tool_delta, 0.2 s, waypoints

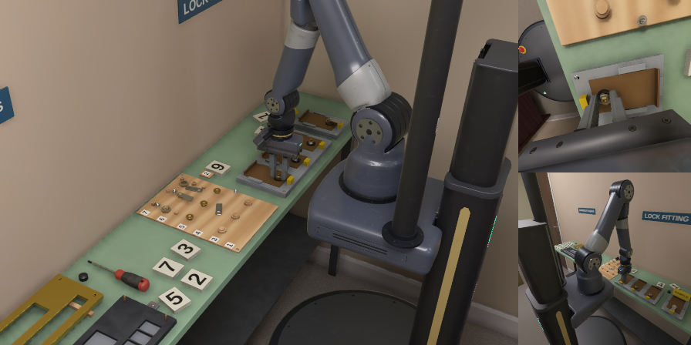R 74 979 1425, 0 100 0, -92 1 40, 21. Base. Camera 1008, 1 57 82, 100 -2 0

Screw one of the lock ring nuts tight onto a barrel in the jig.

R500500500500500503479
